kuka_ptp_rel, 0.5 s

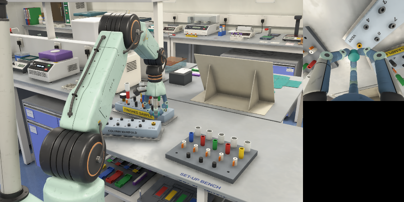R joints -17 35 78 -3 59 -17, 546 174 113, 0 0 -100, 82 58 0, 23, tips 0 -18 146, 17 10 146, -17 10 146. Torso joints 270. Base. Camera -403 -520 635, 74 56 -37, 59 -81 -4

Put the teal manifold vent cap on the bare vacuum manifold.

PTP_REL {A1 -1.30, A2 2.00, A3 -2.06, A4 -0.59, A5 -0.05, A6 0.84}
GRIP(8.4)
